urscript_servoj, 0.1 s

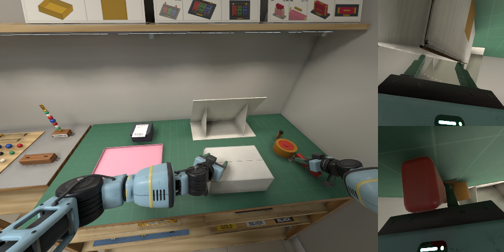R joints 51 53 -42 35 126 -36 -75, 575 -627 23, 77 14 -62, -19 98 0, 22. L joints 73 6 -91 87 0 -49 74, 522 -151 119, 72 -53 -45, 59 81 -1, 75. Torso joints 491. Base. Camera 133 -5 627, 78 -5 -62, -6 -100 0
servoj([0.8970, 0.9256, -0.7416, 0.6188, 2.2075, -0.6216, -1.3010]) # right
rq_move(204) # right
servoj([1.2668, 0.1065, -1.5948, 1.5230, -0.0007, -0.8577, 1.2849]) # left
rq_move(81) # left
set_torso([0.491])
set_base([0.000, 0.000, 0.0000])

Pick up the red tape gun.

servoj([0.8949, 0.9304, -0.7423, 0.6291, 2.2066, -0.6180, -1.2954]) # right
rq_move(255) # right
servoj([1.2649, 0.1047, -1.5983, 1.5141, 0.0151, -0.8539, 1.2837]) # left
set_base([0.000, 0.000, 0.0002])
